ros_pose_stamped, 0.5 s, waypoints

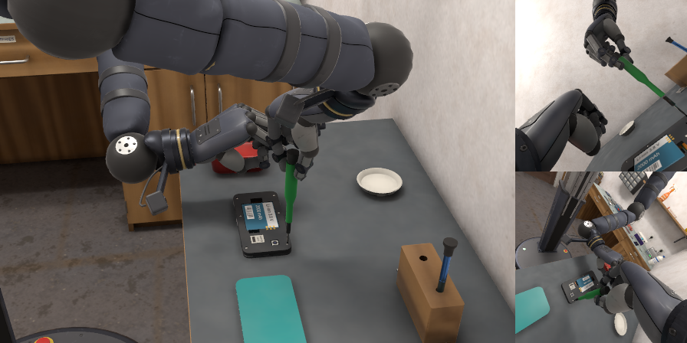R 503 -153 1018, 2 10 -99, -69 72 6, 0, tips 13 38 124, 17 62 125, 7 45 63, -10 43 56, -22 42 51. L 489 -36 961, 83 26 -49, -51 2 -86, 0, tips 21 -44 81, 17 -48 124, 6 -44 74, -10 -40 66, -23 -38 60. Base. Camera 509 -868 1489, -6 83 -56, 100 7 -1
right_pose: {position: {x: 0.5032, y: -0.1526, z: 1.0178}, orientation: {x: -0.371, y: 0.927, z: 0.043, w: 0.026}}
right_gripper: {position: 0.0002}
right_thumb: {thumb_x: 0.0130, thumb_y: 0.0381, thumb_z: 0.1243}
right_index: {index_x: 0.0174, index_y: 0.0619, index_z: 0.1251}
right_middle: {middle_x: 0.0070, middle_y: 0.0447, middle_z: 0.0626}
right_ring: {ring_x: -0.0103, ring_y: 0.0430, ring_z: 0.0557}
right_little: {little_x: -0.0221, little_y: 0.0422, little_z: 0.0510}
left_pose: {position: {x: 0.4892, y: -0.0357, z: 0.9614}, orientation: {x: -0.648, y: 0.570, z: -0.264, w: 0.430}}
left_gripper: {position: 0.0000}
left_thumb: {thumb_x: 0.0211, thumb_y: -0.0440, thumb_z: 0.0806}
left_index: {index_x: 0.0172, index_y: -0.0479, index_z: 0.1244}
left_middle: {middle_x: 0.0061, middle_y: -0.0437, middle_z: 0.0741}
left_ring: {ring_x: -0.0102, ring_y: -0.0404, ring_z: 0.0664}
left_little: {little_x: -0.0226, little_y: -0.0383, little_z: 0.0601}
base: {forward: 0.0000, left: 0.0000, turn_left: 0.000}

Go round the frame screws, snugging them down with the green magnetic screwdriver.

right_pose: {position: {x: 0.5017, y: -0.1553, z: 1.0128}, orientation: {x: -0.311, y: 0.949, z: 0.043, w: 0.030}}
right_gripper: {position: 0.0000}
right_thumb: {thumb_x: 0.0210, thumb_y: 0.0601, thumb_z: 0.1153}
right_index: {index_x: 0.0192, index_y: 0.0405, index_z: 0.1163}
right_middle: {middle_x: 0.0069, middle_y: 0.0448, middle_z: 0.0625}
right_ring: {ring_x: -0.0106, ring_y: 0.0424, ring_z: 0.0562}
right_little: {little_x: -0.0217, little_y: 0.0423, little_z: 0.0511}
left_pose: {position: {x: 0.4900, y: -0.0360, z: 0.9612}, orientation: {x: -0.649, y: 0.570, z: -0.264, w: 0.430}}
left_thumb: {thumb_x: 0.0211, thumb_y: -0.0439, thumb_z: 0.0806}
left_index: {index_x: 0.0168, index_y: -0.0478, index_z: 0.1250}
left_middle: {middle_x: 0.0059, middle_y: -0.0439, middle_z: 0.0748}
left_ring: {ring_x: -0.0099, ring_y: -0.0403, ring_z: 0.0661}
left_little: {little_x: -0.0226, little_y: -0.0384, little_z: 0.0600}
base: {forward: 0.0002, left: -0.0001, turn_left: 0.000}
